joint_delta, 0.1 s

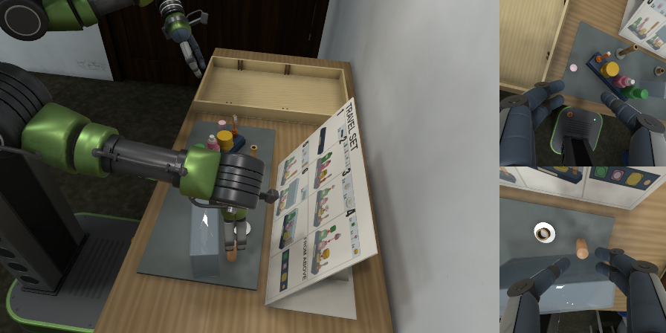R joints 0 25 58 35 -93 74, 598 -169 109, 2 -6 -100, 25 -97 6, 33, tips 0 -26 146, 12 25 146, -12 25 146. L joints 34 -15 117 57 -98 73, 421 284 217, 41 -12 -90, 21 -95 22, 50, tips 0 34 145, 12 -33 147, -12 -33 147. Torso joints 780. Base. Camera 653 -553 713, -5 69 -72, 99 13 5

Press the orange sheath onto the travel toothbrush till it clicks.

R500496518500489508499t500500500i500499500m500500500 L500501511501494510501t500499500i500501500m500500500 T480 B500500500
